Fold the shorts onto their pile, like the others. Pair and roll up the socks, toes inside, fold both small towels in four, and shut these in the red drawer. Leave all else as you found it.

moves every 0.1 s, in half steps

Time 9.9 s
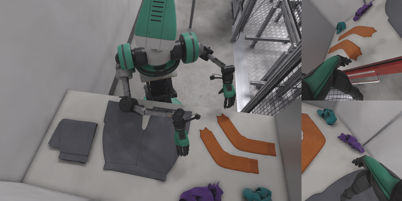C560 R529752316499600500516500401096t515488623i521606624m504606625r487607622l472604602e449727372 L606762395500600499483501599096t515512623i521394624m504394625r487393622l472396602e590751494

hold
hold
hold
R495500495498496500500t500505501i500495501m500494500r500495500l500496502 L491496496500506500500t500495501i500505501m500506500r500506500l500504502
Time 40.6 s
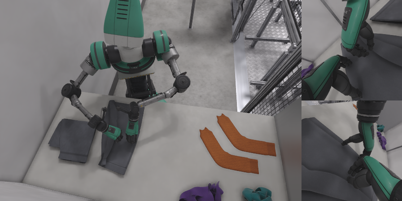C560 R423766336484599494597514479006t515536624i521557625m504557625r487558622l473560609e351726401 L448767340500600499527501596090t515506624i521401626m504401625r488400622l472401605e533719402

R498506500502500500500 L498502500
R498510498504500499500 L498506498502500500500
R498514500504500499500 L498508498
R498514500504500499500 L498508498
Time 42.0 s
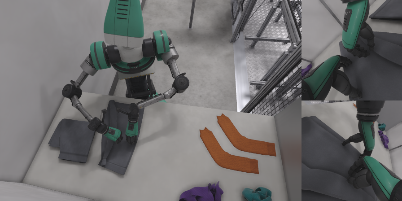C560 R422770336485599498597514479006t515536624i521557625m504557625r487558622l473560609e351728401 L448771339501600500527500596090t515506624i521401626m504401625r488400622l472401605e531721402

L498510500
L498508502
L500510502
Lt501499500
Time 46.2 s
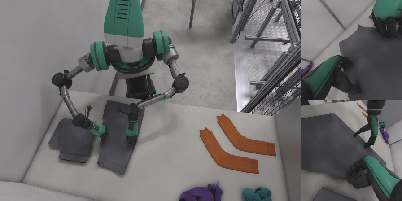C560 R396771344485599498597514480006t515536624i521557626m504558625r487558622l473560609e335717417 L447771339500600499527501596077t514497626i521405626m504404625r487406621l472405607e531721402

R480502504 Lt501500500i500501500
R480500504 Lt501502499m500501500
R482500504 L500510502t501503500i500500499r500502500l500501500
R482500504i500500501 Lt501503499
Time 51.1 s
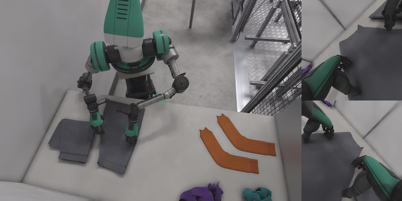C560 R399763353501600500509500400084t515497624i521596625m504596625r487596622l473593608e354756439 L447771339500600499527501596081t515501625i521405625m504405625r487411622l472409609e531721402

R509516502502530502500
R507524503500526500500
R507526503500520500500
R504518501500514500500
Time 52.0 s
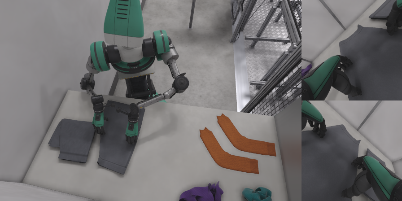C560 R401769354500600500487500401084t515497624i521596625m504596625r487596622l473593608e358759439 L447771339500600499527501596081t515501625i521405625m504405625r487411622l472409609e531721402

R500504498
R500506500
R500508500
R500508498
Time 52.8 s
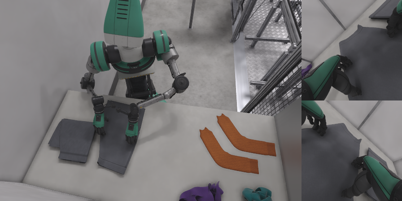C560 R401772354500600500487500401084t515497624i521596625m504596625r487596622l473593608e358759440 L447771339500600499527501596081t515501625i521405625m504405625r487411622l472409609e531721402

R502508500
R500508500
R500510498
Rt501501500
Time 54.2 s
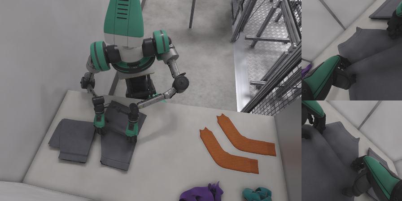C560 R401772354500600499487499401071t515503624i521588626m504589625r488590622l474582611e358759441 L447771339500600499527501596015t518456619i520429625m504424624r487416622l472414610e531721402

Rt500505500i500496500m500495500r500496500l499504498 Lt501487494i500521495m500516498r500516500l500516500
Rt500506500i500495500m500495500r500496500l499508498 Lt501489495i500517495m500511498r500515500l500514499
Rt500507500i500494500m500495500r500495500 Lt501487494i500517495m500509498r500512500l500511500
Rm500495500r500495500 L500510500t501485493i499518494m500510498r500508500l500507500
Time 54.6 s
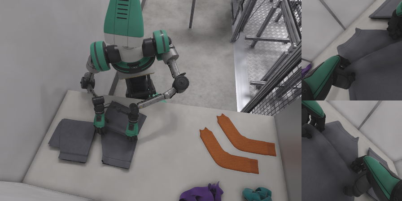C560 R401772354500600499487499401063t515506624i521583625m504585625r488584622l473588610e358759441 L447772339500600499527501596004t519454618i521436624m504435623r487434622l472433609e531721402

Rt500507500i500495500m500495500r500495500 Lt501484492i499519494r500505500l500505500
Rt500507500i500495500r500495500 Lt501483492m501510498r500504499
Ri500495500m500496500r500495500 Lt501482491i500520493m501510497r500504499l501503500
Rt500506500i500495500m500496500r500495500 L502512502t501481491m501511497r500505499l501503500
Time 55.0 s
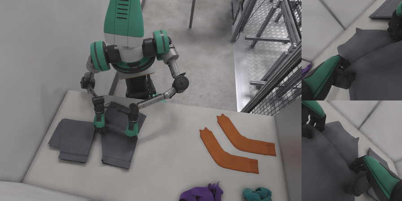C560 R401772354500600499487499401055t515511624i522580625m504581625r488578622l472590609e358759441 L447771339500600499527501596003t519454619i521437625m504437625r487438622l472438609e531721402

Ri499495500m500496501r500495500 Lt501480490i499521493m500511496
Rt500505501i499495500m500496501r500495500 L500510502m500511496l500502500
R498506498t500505500i500495500m500496500r500494500 Lt501479489i498522492m500512496r501504500l500502500
Rt500505500i500495500m500495500r500494500 Ll500502500
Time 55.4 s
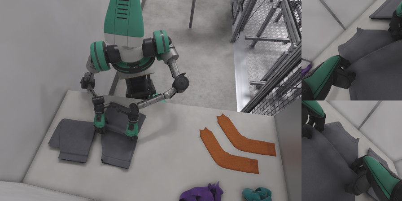C560 R401772354500600499487499401048t515513624i521576625m504577625r488572622l472590609e358759441 L447771339500600499527501596002t519455619i521437626m504438625r487441622l473441609e531721402

R498508500i500495500m500495500r500494500 Lt501478488i499523491m501512495r500504499l500502500
R498508500t500505500i500495500m500496500r500494500 Lt501477488m501512495r500504499
Ri500494500m500495500r500494500
Rt500505500i500494500m500495500r500494500 L500510502l500501500
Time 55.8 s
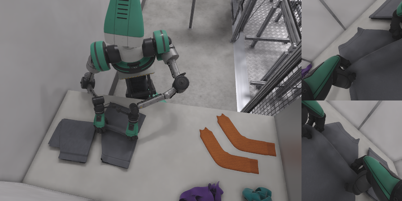C560 R401772354500600499487499401041t515516624i522571626m504572625r488564622l472590609e358759441 L448771339500600499527501596002t520455620i523438626m505439625r487442622l473443609e531721402

Rt500505500i499494500r500494500 Lt500476487i497523491m500512495
Rt500505500i499493500m500495500r500494500 Lr500504499
Rt500505500i499493499r500494500 Lm500513495l500501500
Rt500506500i500492499m500495500r500494499 Lt501475486i498524490
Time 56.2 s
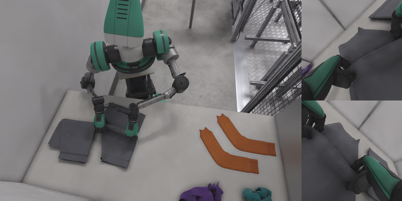C560 R401772354501600499487499401032t515519625i521566626m504567625r488557622l472590609e358759441 L447771339500600499527501596002t519456620i521438626m504440626r487444622l472444609e531721402

Rt500506500i500492499m500495500r500494499 Ll500501500
Rt500506500r500494500 Lt502474486r501503499
Rt500507499i500494499m500496500
Rt500507499i499494499m500495500r500496500
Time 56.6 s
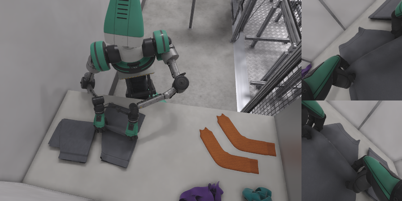C560 R401772354501600499487500401023t515523625i522560626m504562625r488550622l472590609e358759441 L447771339500600499527501596001t518456620i515438625m503441626r487445622l472445609e531721402

R498508500t500507499i499494499
Rt500506500i499494500m500495500 Lt502474486
Ri500494500m500495500
Rt500505500i500493499m500495500
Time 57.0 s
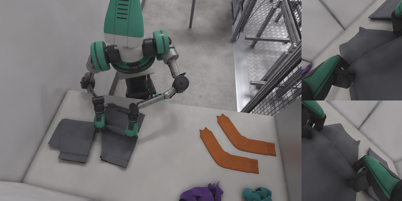C560 R401772354501600499487499401015t515527625i521557627m504557626r488547622l472590609e358759441 L447771339500600499527501596001t518456621i516438625m503441626r487445622l472445609e531721402

Rt500507500i500491499m500494500
Ri500496499m500494500
Rt500502499m500494499 Ll500501500
Rt501511497i499494498m500496498
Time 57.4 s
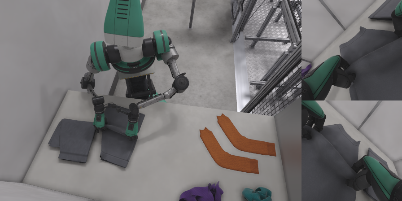C560 R401772354501600499487499401011t515527625i522553626m504553627r488547622l472590609e358759441 L447771339500600499527501596001t518456621i516438625m503441626r487445622l472445609e531721402

Rt502526492i498486495m500493496
R498508500t504539484i497479491m501489494l500499500
Rt505541480i497477489m501488494
Rl500498501
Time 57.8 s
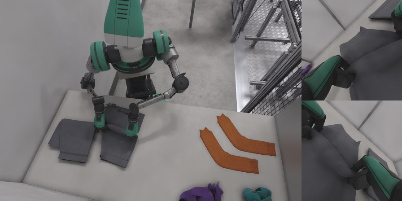C560 R401772354500600499487499401003t517533624i522552626m505552626r488548622l472589609e358759441 L447771339500600499527501596001t518456621i516438625m503441626r487445622l472446609e531721402

Rl500497501
hold
Rt503539480i496476488m500487493l501499500
hold
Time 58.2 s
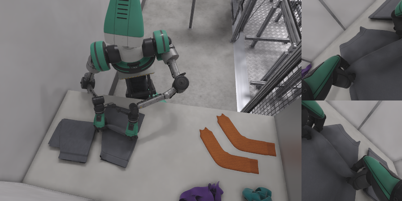C560 R401772354500600499487499401003t517533624i522552626m508551625r488548622l472586610e358759441 L447771339500600499527501596001t518456621i516438625m503441626r487445622l472446609e531721402

hold
Rt503539480
hold
Rl500499500
R498508500
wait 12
R498510500
hold
R498508500
hold
hold
hold
hold
hold
hold
hold
hold
hold
R498510500
hold
hold
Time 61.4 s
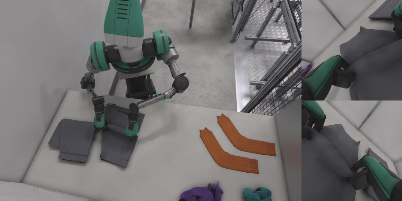C560 R401772354500600499487499401003t517533624i522552626m509551625r488548622l473586610e358759441 L447771339500600499527501596001t518456621i516438625m503441626r487445622l472446609e531721402

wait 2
R498502498 L502502498
R497492497500500502500 L501492496500498500500
R497480495497500503500 L501480494496498501500m501512495
R496468493494500501500 L502466491494498501500
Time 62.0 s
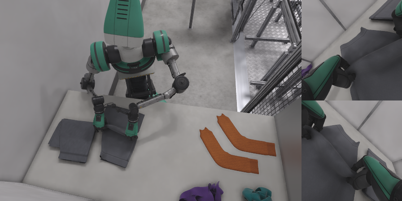C560 R401770353500600498487498401002t517534624i522552626m509551625r488548622l473586610e358759440 L447769339500600499527501596001t518456621i516438626m503441626r487445622l472446609e531721402

R496462493494500501500 L500460492494498501500
R496460493494500501500 L500460492494500501500i504524490m501512494r500503499
R498460492494500501500 L500462492492500502500t502473485
R498460492494500501500 L500462492492498502500
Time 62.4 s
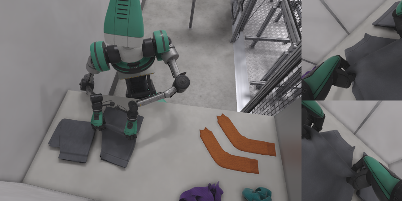C560 R400762351499600494487494401002t517534624i522552626m509551625r488548622l473586610e358758436 L447761337499600494527506596001t518456621i516438626m503441626r487446622l472446609e532718401

R498462492492500502500 L500462492494498501500
R499462494494500501500 L500460492494500501500i503525490
R499464494494500499500 L498464492494500501500e503480495
R499468494494500499500 L499470494494500501500
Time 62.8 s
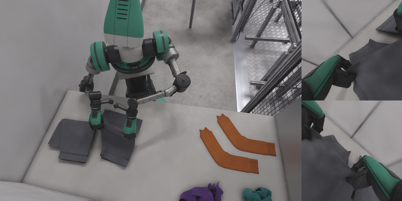C560 R400754350498599490487489401002t518534624i522552626m509551625r488548622l473586610e358757431 L447753335497599490526511596001t522456621i525439626m503441626r487446622l472446609e532715401

R499476496496500501500 L499478496496500501500t499472485m501513494l500501500
R500484498 L500482498i493524490r500502500
R500492498498500500500
L498496500t497471484r500502500l500501500
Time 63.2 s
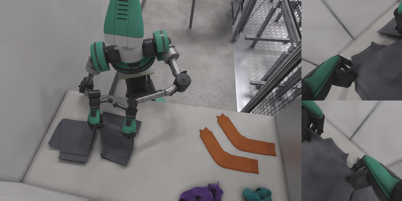C560 R400751349498599488487487402002t519534624i522552626m509551625r488548622l473586610e358757429 L447750334497599488526512596000t523457622i529441626m503443625r487447622l472447609e532714400

Lt498469483m502512495r501502500
Ll500501500
hold
Li489522491m501512494r500502499
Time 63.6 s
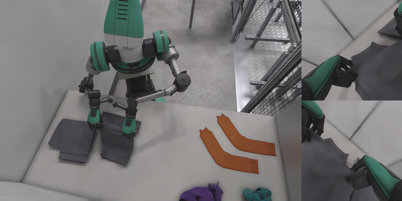C560 R400751349498599487487487402002t519534624i522552626m509551625r488548622l473586610e358757429 L446750334497599488526512596000t523458622i531442626m504444626r488449622l472448609e532713400

Ll500501500
Lt498469483i491524490
Li495527488
Lt499469483i497528488
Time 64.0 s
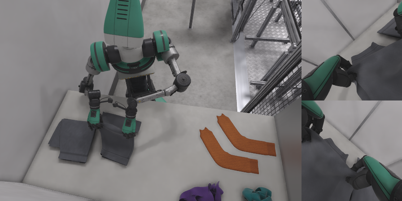C560 R400751349498599487487487402002t519534624i522552626m509551625r488548622l473586610e358757429 L446750334497599488526513596000t521456622i523438627m504446625r488450622l472449609e532714400

hold
Lr500501500
Lt499469482i496529488m501511495l500501500
hold
Lr500501500
R500490500498500500500 L502490500496500501500m500512494
R500478498496500501500 L501478496494500501500t499468482r500501500
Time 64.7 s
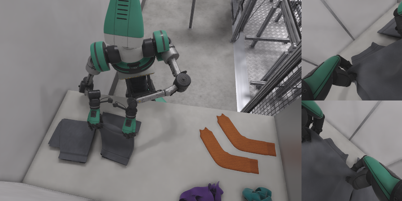C560 R400750349498599487487486402002t519534624i522552626m508551625r488547622l473586610e358757429 L446750334497599487526513596000t521456622i523438627m504446626r487451622l472450609e532713400

R499462494492500502500 L498462492490500502500
R498448490488500501500 L498450490489500505500r500501500
R497440488486500501500 L497440488487500505500l500501500
R497438488484500502500 L499438488486500503500
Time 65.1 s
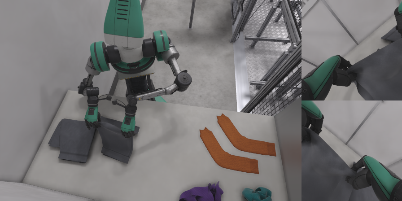C560 R399741346497598479487479403002t519534624i522552626m508551625r488547622l473586610e358755424 L446740332494598479525521594000t521456623i523438628m502446626r487451622l472450609e533711400

R497438488484500502500 L497438488484500504500e502476498
R497438488486500501500 L497438488485500505500i497530487e504476499
R497438488486500501500 L497438488485500505500e504478499
R497438488484500502500 L499438488484500504500i497530487
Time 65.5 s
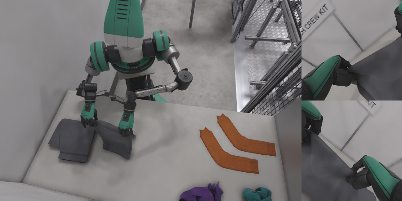C560 R399728343496595469487469406002t519534624i522552626m508551625r488547622l473586610e358751418 L445727329491595469525532591000t521456623i521438628m502446625r487451622l472451609e534706400

R497438486484500502500 L499440488484500504500
R497438488484500502500 L497438488484500504500
R497442488486498501500 L497442488486500503500r500501499
R498448490488498503500 L498448490487500505500
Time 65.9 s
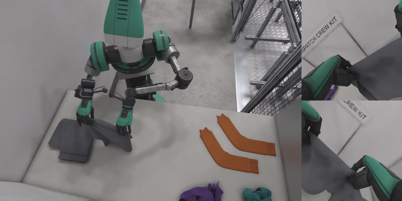C560 R398715340495591459488459410002t519534624i522552626m509551626r488547622l473586610e358747411 L445715326489591459524542588000t521456623i523438628m502446626r487452622l472451609e533703399

R498458492490500502500 L498458492491500504500
R499470494492500500500 L501470494492500502500
R499482496494500499500 L502482498
R500492498 L500492500
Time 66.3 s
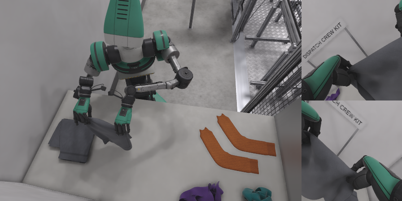C560 R398709339494589454489454412002t518534624i522552626m509552626r488547622l473586610e358745408 L445708324488588455523547585000t521455623i523438628m502446626r487452621l472451609e533701399

hold
hold
R500498502
hold
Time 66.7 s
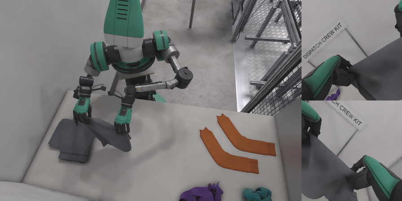C560 R398709339494588454489453412002t518534624i522552626m509552626r488547622l473586610e358745408 L445708324488588455523547585000t521455623i523438628m502446626r487452621l472451609e533701399

hold
hold
hold
hold
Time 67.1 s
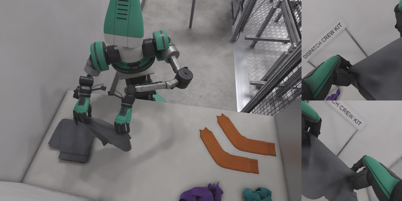C560 R398709339494588454489453412002t518534624i522552626m509552626r488547622l473586610e358745408 L445708324488588455523547585000t521455623i523438628m502446626r487452621l472451609e533701399

hold
hold
hold
hold
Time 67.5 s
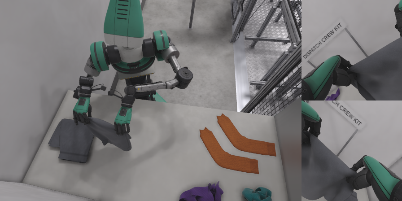C560 R398709339494588454489453412002t518534624i522552626m509552626r488547622l473586610e358745408 L445708324488588455523547585000t521455623i523438628m502446626r487452621l472451609e533701399

hold
E499493
E497474
E496449
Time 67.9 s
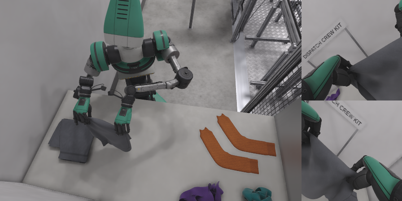C560 R398709339494588454489453412002t518535624i522552626m509552626r488547622l473586610e358745408 L445708324488588455523547585000t521455623i523438628m502446626r487452621l472451609e533701399

E495435
E496443
hold
hold
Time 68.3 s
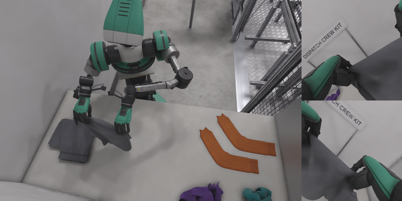C560 R398709339494588454489453412002t518535624i522552626m509552626r488547622l473586610e358745408 L445708324488588455523547585000t521455623i523438628m502446626r487452621l472451609e533701399

hold
hold
hold
hold
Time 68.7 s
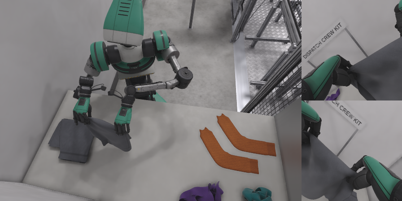C560 R398709339494588454489453412002t518534624i522552626m509552626r488547622l473586610e358745408 L445708324488588455523547585000t521455623i523438628m502446626r487452621l472451609e533701399

hold
hold
B500500496
B500501486
B501503471
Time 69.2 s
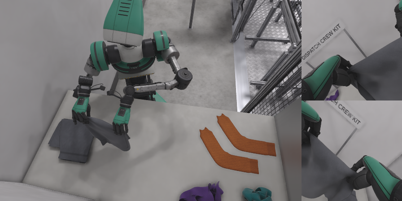C560 R396709339493588454487453413002t518534624i522552626m509552626r488547622l473586610e357745410 L443708324487588455525547585000t521455623i523438628m502446626r487452621l472451609e532701398

B501504456
B502505443
B502506434
B502507427
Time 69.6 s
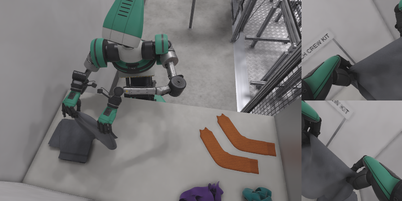C560 R376709351485588456472453416002t517535624i522552626m509552626r488547622l473586610e351745424 L419708328479588458539547579000t522455623i523438628m502446626r487452621l472451609e522701386

B502507425
B502507427
B502506433
B502505441
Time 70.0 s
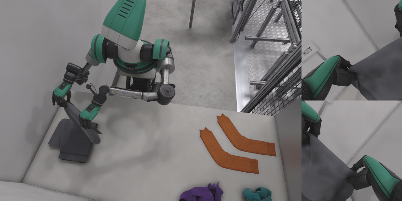C560 R356709368477588459456453424002t517535624i522552626m509552626r488547622l473586610e347745445 L394708337471588463554547569000t522455623i523438628m502446626r487452621l472451609e506701373

B501504453
B500503468
B500501485
hold
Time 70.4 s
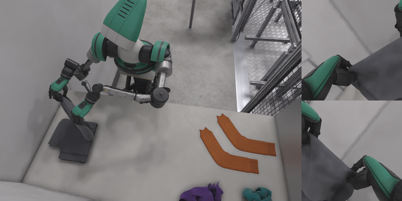C560 R349708376474588461450453427002t517535624i522552626m509552626r488547622l473586610e346745456 L384708342468588465560547565000t522455623i523438628m503447626r487452621l472451609e497701368

hold
hold
hold
hold
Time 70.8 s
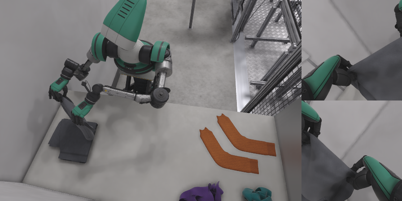C560 R349709376474588461450453427002t517535624i522552626m509552626r488547622l473586610e346745456 L384708342468588465560547565000t522455623i523438628m503447626r487452621l472451609e497701368

hold
hold
hold
hold
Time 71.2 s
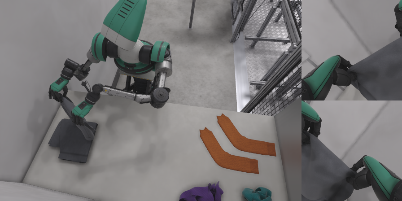C560 R349709376474588461450453427002t517535624i522552626m509552626r488547622l473586610e346745456 L385708342468588465560547565000t522455623i523438628m503447625r487452621l472451609e497701368

hold
R495500488498498501500 L496498493498498501500
R486500472497494500500 L493500483498494501500
R478502453496490501500 L486502472496492501500
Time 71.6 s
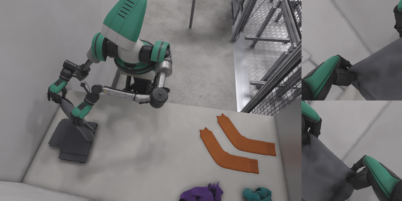C560 R348709372475588460452452426002t517535624i522552626m509552626r488547622l473586610e346745455 L384708339469588464558548566000t522455623i523438628m503447625r487452621l472451609e496701368

R470500441494488502500 L483502462494488502500
R467502435494488502500 L480500459494488502500
R467500435493488501500 L480500459495488504500
R469500434491486502500 L481502461494488505500
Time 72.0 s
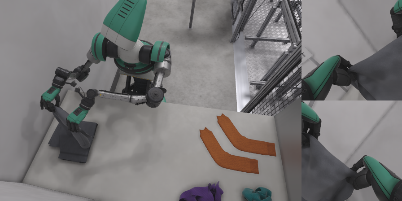C560 R341709358477586455459449424002t517535624i522552626m509552626r488547622l473586610e347745453 L379709330470586458551551569000t522455623i523438628m503447626r487452621l472451609e491702369

R467500435493486504500 L481502461493488504500
R466500434493486504500 L481502461493486504500e470492508
R466500434491488502500 L479500460493486504500
R469500434491488502500 L479500460493488504500
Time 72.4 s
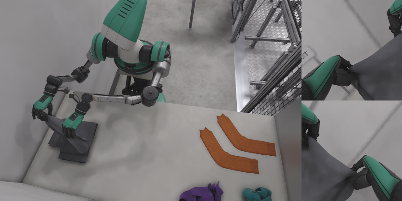C560 R334710344480584449467445423002t517535624i522552626m509552626r488547622l473586610e347743448 L375710322473583452543555571000t522455623i523438628m502446626r487452621l472451609e484701370

R467500435491486502500 L481500461494488502500
R469500434491486502500 L483500459494488502500
R466500434491486502500 L481500461494488505500e462486515
R466500434493488504500 L480502459494486505500e461476519
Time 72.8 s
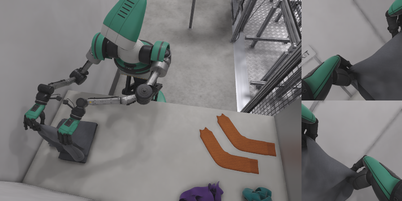C560 R327710330484581444476442422002t517535624i522552626m509552626r488547622l473586610e348739442 L371710313475581447535559573000t522455623i523438628m502446626r487452621l472451609e476700373

R467500435493488504500 L480500459493486504500e454472524
R469500434493488504500 L480500459494488502500e448478529
R467498435491486502500 L481498461494488502500e445488535
R470500441491488502500 L482500465494488502500
